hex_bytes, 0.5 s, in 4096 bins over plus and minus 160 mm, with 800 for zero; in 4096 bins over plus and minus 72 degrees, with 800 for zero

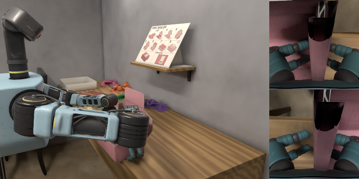R -21 532 861, 0 100 2, -51 -2 86, 17, tips 19 -16 109, 19 17 109, -19 17 109, -19 -16 109. L -128 532 1039, 1 100 -1, -49 1 87, 16, tips 19 17 109, 19 -16 109, -19 -16 109, -19 16 109. Base. Camera 528, 0 24 97, 100 0 0

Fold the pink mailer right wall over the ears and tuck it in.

7F37F87AA800800800EBE8008708068007FC7FB8007FC7FC80086D8057E78197747FE80A7E0EB780080380380086A7FF80086680180080A80C800800800
